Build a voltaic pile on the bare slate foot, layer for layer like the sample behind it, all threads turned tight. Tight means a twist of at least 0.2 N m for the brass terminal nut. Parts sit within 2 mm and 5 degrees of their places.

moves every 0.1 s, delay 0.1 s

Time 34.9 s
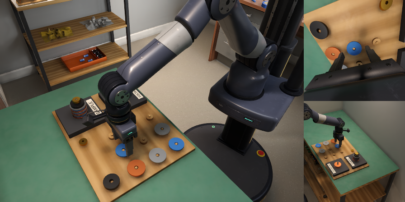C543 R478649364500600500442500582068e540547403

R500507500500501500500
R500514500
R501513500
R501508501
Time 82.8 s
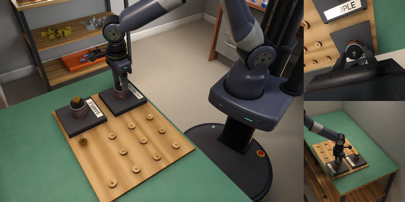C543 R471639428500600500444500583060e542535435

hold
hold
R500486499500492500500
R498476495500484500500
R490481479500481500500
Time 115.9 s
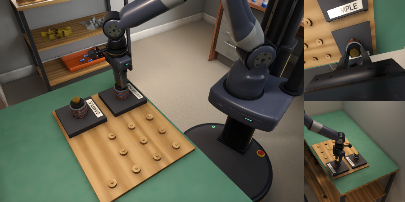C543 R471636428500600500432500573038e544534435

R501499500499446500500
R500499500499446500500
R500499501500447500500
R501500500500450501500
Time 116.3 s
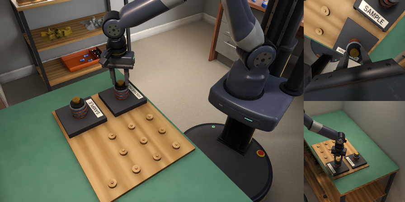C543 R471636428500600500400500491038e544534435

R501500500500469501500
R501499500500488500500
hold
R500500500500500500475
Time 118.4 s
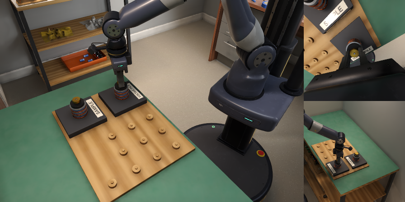C543 R471636428500600500483500599027e544534435

R501499500500552500500
R501499500500552500500
R500499500501552500500
R500499500500553499500
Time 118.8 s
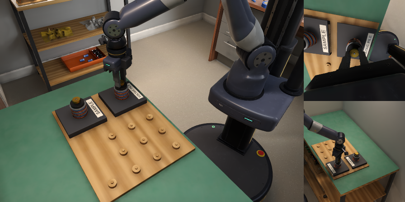C543 R471636428500600500557500582027e544534435

R500499500500552500500
R500499500500549500500
R500499500500531500500
R500499500500512500500
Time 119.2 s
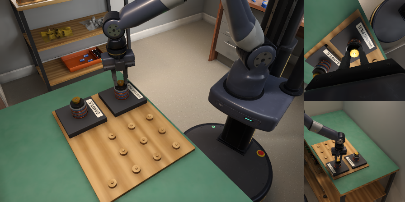C543 R471636428500600500599500515028e544534435

hold
hold
R500499500500518500500
R500499500500537500500
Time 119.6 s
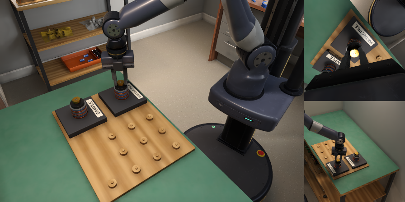C543 R471636428500600500600500507027e544534435

R500499500500543500500
R500500500501540500500
R500500500501526500500
R500500500500510500500
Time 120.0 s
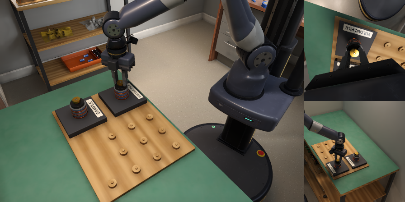C543 R471636428500600500589500455028e544534435

hold
hold
R501500500500500500519
hold
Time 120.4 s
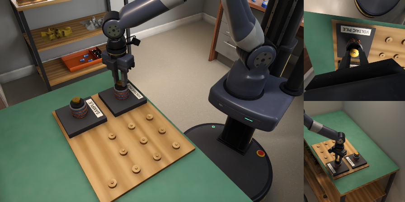C543 R471636428500600500585500447027e544534435

hold
hold
hold
hold
R500494501500500500534
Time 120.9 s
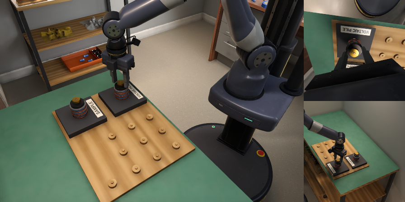C543 R471636428500600500585500447046e544534435

R500484501
R502473501
R504464503
R506460506
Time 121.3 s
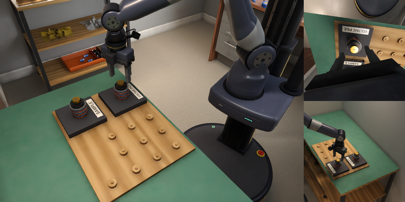C543 R472628428500600500585500447069e546532435

R508460509
R509467510
R507475508
R504485505
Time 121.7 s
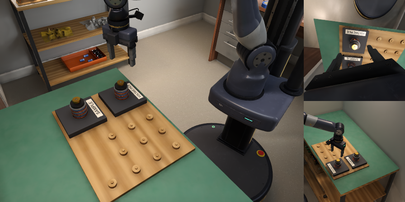C543 R475612432500600500585500447080e554527437

R502494502
hold
hold
hold
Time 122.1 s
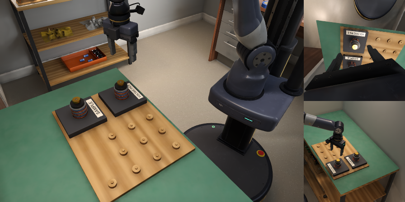C543 R475610433500600500585500447080e556526438

hold
hold
hold
hold
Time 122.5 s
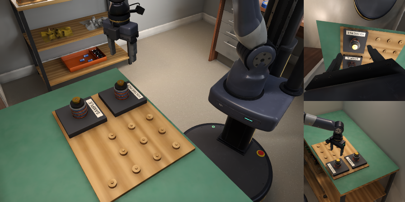C543 R475610433500600500585500447080e556526437

hold
hold
hold
hold
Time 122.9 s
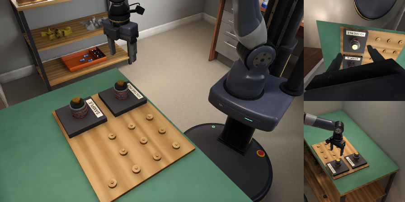C543 R475610433500600500585500447080e556526437

done
